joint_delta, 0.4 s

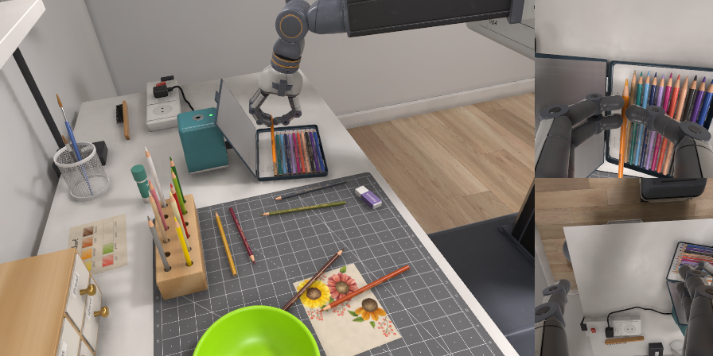R joints 24 102 151 0 -102 -114, 560 -399 265, 0 0 -100, 0 100 0, 126, tips 0 -75 146, 12 74 147, -12 74 147. L joints -29 81 232 1 -66 18, 668 -180 56, 23 -14 -96, -95 18 -25, 2, tips 0 11 129, 12 -8 131, -12 -8 130. Torso joints 642. Camera 824 594 532, -13 -77 -63, -97 23 -8

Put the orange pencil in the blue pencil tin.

L502472511507535496499t500495498i500505498m500504498
